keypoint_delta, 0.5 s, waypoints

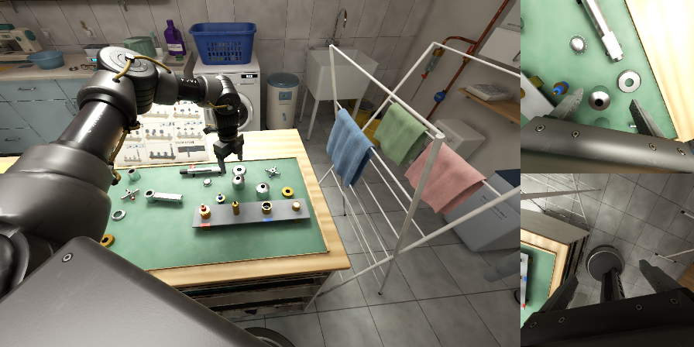R 394 325 57, 0 100 0, 64 0 -77, 110. L -110 542 575, 0 100 0, 61 0 79, 84. Base. Camera 651, 0 72 69, 100 0 0

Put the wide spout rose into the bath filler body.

R500500499 L520546548512500490486502514
